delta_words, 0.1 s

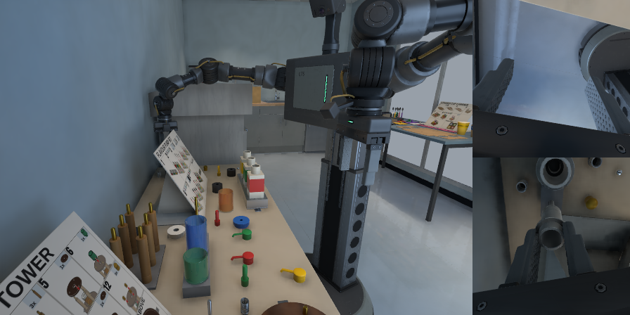R -350 309 1240, 0 100 0, 92 0 40, 25. L 252 187 508, 0 100 0, -13 0 99, 78. Base. Camera 486, 0 29 96, 100 1 0

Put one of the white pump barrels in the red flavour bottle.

R right 2 up 49 near 1 tipaway 0 close 7 L right 1 B500500500
